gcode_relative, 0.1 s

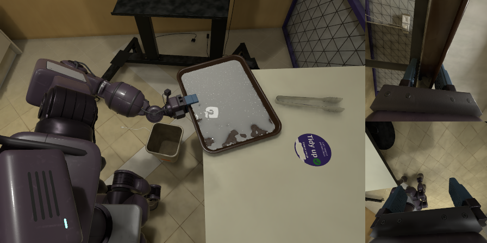R 628 -367 973, -1 1 -100, 0 -100 -1, 94. L 462 477 764, 95 31 1, -1 -1 100, 39. Camera 467 -10 1537, -6 46 -89, 100 1 -7

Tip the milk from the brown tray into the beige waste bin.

T2 G91 G1 X0.0 Y0.0 Z0.0 A0.0 B0.0 C0.0 S38.3
